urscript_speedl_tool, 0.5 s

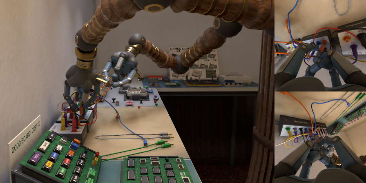R -103 205 1291, -36 59 -72, 4 -77 -64, 0, tips 0 21 145, 9 0 173, 0 -24 103, -9 0 173. L -220 275 1211, -17 90 39, 36 43 -83, 0, tips 0 -20 149, 20 0 179, 0 25 106, -19 0 179. Base. Camera 383, 0 18 98, 100 0 0

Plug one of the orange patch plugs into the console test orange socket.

speedl(in_tool([0.000, 0.000, 0.000, 0.00, 0.00, 0.00]), a=5) # right
rq_move(255) # right
set_thumb([0.000, -0.002, 0.000]) # right
set_index([0.000, 0.000, 0.000]) # right
set_middle([0.000, 0.000, 0.000]) # right
set_ring([0.000, 0.000, 0.000]) # right
speedl(in_tool([-0.002, 0.003, -0.003, 0.00, 0.00, 0.00]), a=5) # left
rq_move(255) # left
set_thumb([0.000, -0.002, -0.004]) # left
set_index([0.000, 0.000, 0.000]) # left
set_middle([0.000, 0.000, 0.000]) # left
set_ring([0.000, 0.000, 0.000]) # left
set_base([0.000, 0.000, 0.000])
